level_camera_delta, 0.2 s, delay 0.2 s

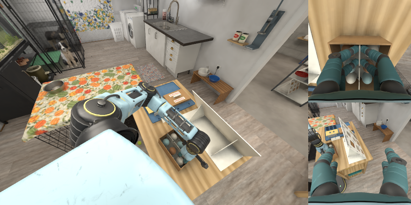R 509 315 -39, -9 49 87, 100 2 9, 112, tips 19 -66 131, 19 66 131, -19 66 131, -19 -66 131. L 174 632 154, 0 100 1, -82 0 -57, 0, tips 19 8 131, 19 -8 131, -19 -8 131, -19 8 131. Base. Head 52 49. Camera 706, 0 75 66, 100 0 0

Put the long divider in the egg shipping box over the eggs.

R500500500 L500509500500500500500t500498499i500503499m500502499r500496498 B500500500
